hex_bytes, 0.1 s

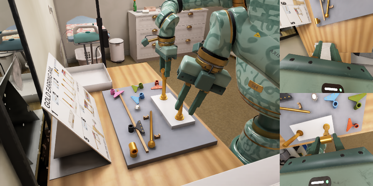R 98 375 809, -1 100 0, -31 0 95, 41. L 110 303 438, -34 94 0, 93 34 -15, 27. Base. Camera 1387, -1 51 86, 100 2 0

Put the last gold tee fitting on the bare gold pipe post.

8087FF777800800800A0682D7A98AE7F17EF8CE981800800800
